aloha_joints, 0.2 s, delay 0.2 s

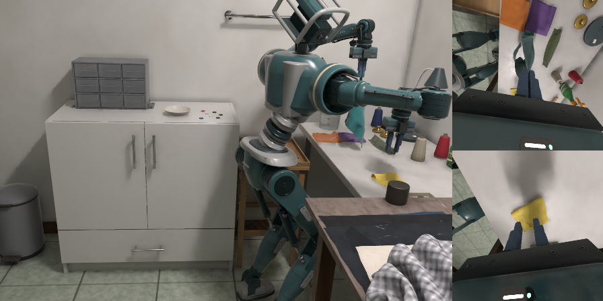R joints 96 65 -103 129 91 -83 -9, 332 -239 885, -6 2 -100, 95 -30 -7, 24. L joints 111 33 -81 99 -69 103 -37, 422 111 1107, 2 -5 -100, 96 -29 4, 1. Torso joints 348. Base. Camera -842 -1400 1416, 36 87 -35, 93 -37 4
[1.936, 0.583, -1.418, 1.722, -1.207, 1.806, -0.654, 0.01, 1.677, 1.133, -1.806, 2.259, 1.582, -1.449, -0.149, 0.22, 0.348, 0.000, 0.000, 0.000]

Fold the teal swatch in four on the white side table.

[1.936, 0.583, -1.418, 1.722, -1.207, 1.807, -0.653, 0.00, 1.677, 1.133, -1.806, 2.259, 1.582, -1.450, -0.149, 0.22, 0.348, 0.000, 0.000, 0.000]
